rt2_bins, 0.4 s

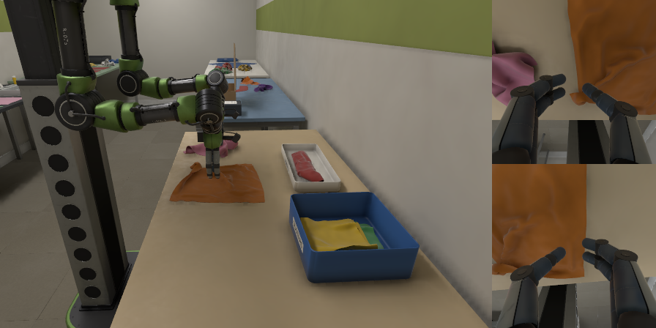R 383 -166 100, 0 0 -100, -3 -100 0, 24, tips 0 -21 145, 12 20 147, -12 20 147. L 385 92 100, 0 0 -100, -8 -100 0, 24, tips 0 21 146, 12 -20 147, -12 -20 147. Base. Camera 438 -1074 524, 5 91 -40, 100 -5 0

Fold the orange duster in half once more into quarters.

0 187 126 117 128 129 130 206 128 128 128 128 128 128 128 128 128 179 120 116 129 129 149 206 128 128 128 128 128 128 128 128 128 128 128 128
